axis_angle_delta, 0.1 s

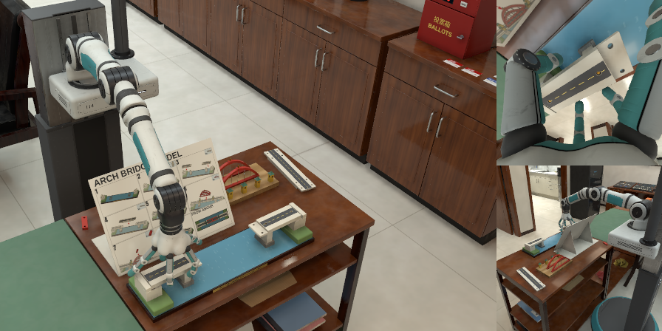R 790 -106 89, 0 0 -100, 100 0 0, 87, tips 0 -52 146, 112 -36 129, 30 42 146, -30 42 146, -110 -35 132. Base. Camera 1838 -692 1310, -64 51 -58, 59 80 5

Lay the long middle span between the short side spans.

position: 0.0 0.0 0.3; gripper: 8.9; thumb: 0.0 -0.1 0.0; index: 0.0 0.0 0.0; middle: 0.0 0.1 0.0; ring: -0.1 0.1 0.0; little: -0.3 -0.1 -0.3
base: 0.0 0.0 0.0
